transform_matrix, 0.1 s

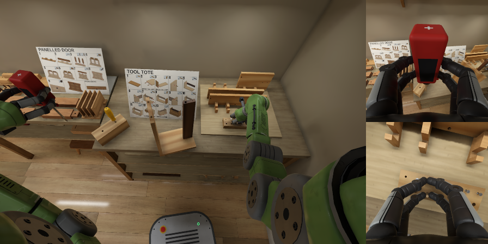R 615 -399 845, 31 3 -95, 7 -100 -1, 0, tips 19 -6 146, 18 7 146, -18 10 147, -18 -10 147. L 505 371 1286, 88 -32 -34, -34 -94 0, 35, tips 19 25 146, 18 -25 145, -18 -25 145, -18 25 146. Base. Camera 104 -9 1660, 55 -7 -83, -13 -99 0
right matrix: 0.947 0.073 0.312 0.615 0.067 -0.997 0.028 -0.399 0.313 -0.005 -0.950 0.845; gripper: 0.000; thumb: 0.019 -0.006 0.146; index: 0.018 0.007 0.146; middle: -0.018 0.010 0.147; ring: -0.018 -0.010 0.147
left matrix: 0.324 -0.343 0.882 0.505 -0.118 -0.939 -0.322 0.371 0.939 0.000 -0.345 1.286; gripper: 0.035; thumb: 0.019 0.025 0.146; index: 0.018 -0.025 0.145; middle: -0.018 -0.025 0.145; ring: -0.018 0.025 0.146
base: 0.000 0.000 0.000

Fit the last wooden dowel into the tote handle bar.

right matrix: 0.947 0.073 0.312 0.614 0.068 -0.997 0.028 -0.398 0.313 -0.006 -0.950 0.853; thumb: 0.019 -0.004 0.145; index: 0.018 0.003 0.145; middle: -0.018 0.004 0.145; ring: -0.018 -0.003 0.145
left matrix: 0.324 -0.343 0.882 0.505 -0.118 -0.939 -0.322 0.370 0.939 0.000 -0.344 1.287; gripper: 0.020; thumb: 0.019 -0.012 0.128; index: 0.014 0.026 0.112; middle: -0.022 0.025 0.114; ring: -0.022 -0.025 0.116
